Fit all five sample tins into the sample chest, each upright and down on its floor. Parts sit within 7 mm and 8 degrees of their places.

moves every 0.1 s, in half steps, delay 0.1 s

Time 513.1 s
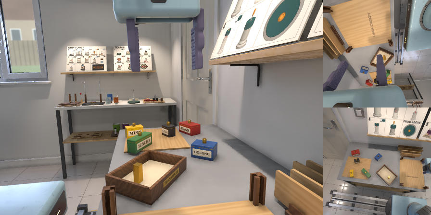C509 R489496316502600498401501484072e418410294

hold
B500502500
B500506500
B500512500
B500519500
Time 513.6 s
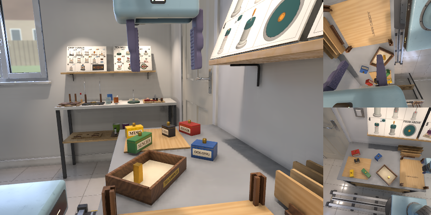C509 R488496318502600498401501484072e418410295

B501525500
B501530500
B500536500
B500541500
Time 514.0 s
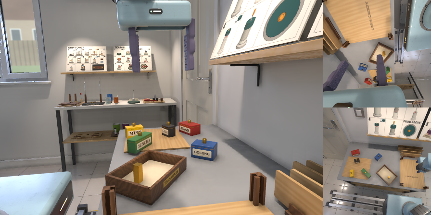C509 R487496329502600498401501484072e417410305

B501546500
B501551500
B501555500
B501559501
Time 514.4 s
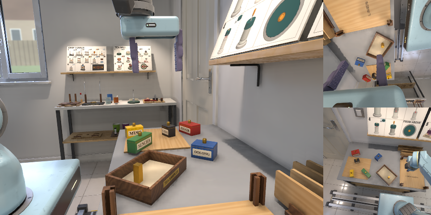C509 R484496350502600498401501484072e414410325

B500562501
B501565500
B502567500
B501569500
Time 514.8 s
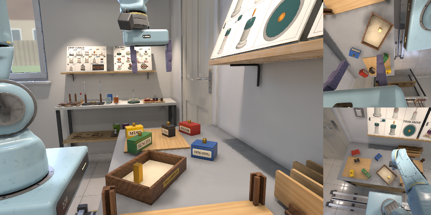C509 R481496377502600498401501484072e411410351

B501570500
B501571500
B501571500
B501571500
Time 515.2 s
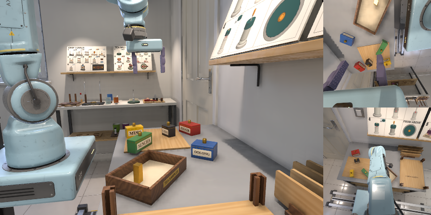C509 R476496408502600498401501484072e406410382

B501571500
B501569500
B501566500
B501563501
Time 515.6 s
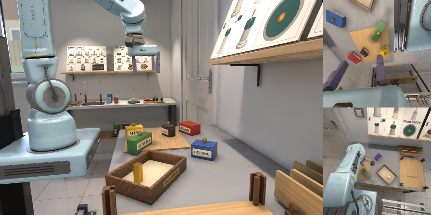C509 R472496438502600498401501484072e402410412

B501561501
B501557500
B501554500
B501549500
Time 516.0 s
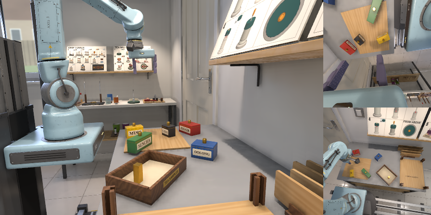C509 R469496464502600498401501483072e399410439

B501544500
B501540500
B500534500
B500529500
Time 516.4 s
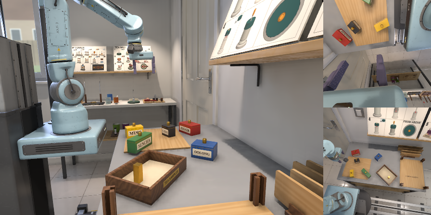C509 R466496482502600498401501483072e396410458

B501522500
B500517500
B500511500
hold
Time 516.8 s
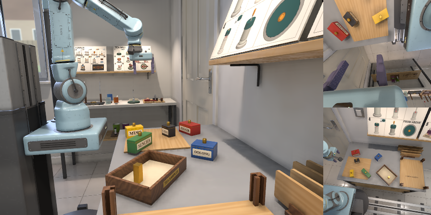C509 R465496492502600498401501483072e395410469

hold
hold
hold
hold
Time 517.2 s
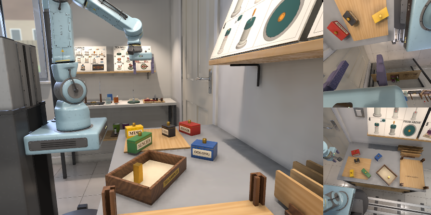C509 R465496492502600498401501483072e395410469

hold
R500502500
R500512500e500512500
R500528500e500528500
R500540500e500540500
